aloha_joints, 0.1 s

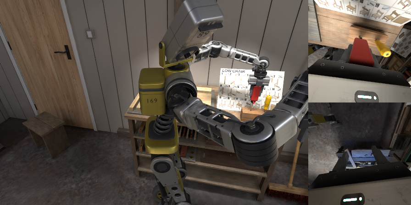R joints 120 64 -103 108 -74 99 -46, 400 -300 1134, 0 0 -100, 100 0 0, 70. L joints 93 38 -107 63 -81 77 99, 562 298 960, 0 0 -100, 97 -25 0, 42. Torso joints 467. Base. Camera -24 -823 1620, -4 85 -53, 100 2 -4
[1.625, 0.668, -1.871, 1.100, -1.410, 1.352, 1.728, 0.38, 2.094, 1.113, -1.802, 1.877, -1.283, 1.734, -0.808, 0.64, 0.467, 0.000, 0.000, 0.000]

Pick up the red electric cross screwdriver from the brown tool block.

[1.668, 0.673, -1.858, 1.107, -1.399, 1.406, 1.729, 0.29, 2.094, 1.115, -1.802, 1.878, -1.283, 1.734, -0.808, 0.64, 0.467, 0.000, 0.000, 0.000]
